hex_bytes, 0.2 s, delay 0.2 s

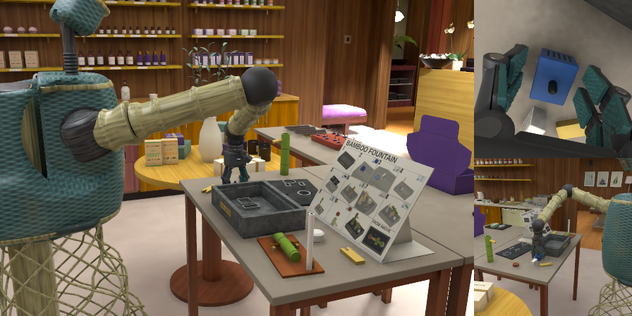R -5 573 1725, 0 100 -1, -87 0 -50, 66. Base. Camera 606, 0 26 97, 100 0 0

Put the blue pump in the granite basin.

800800800800800800AF7800800800
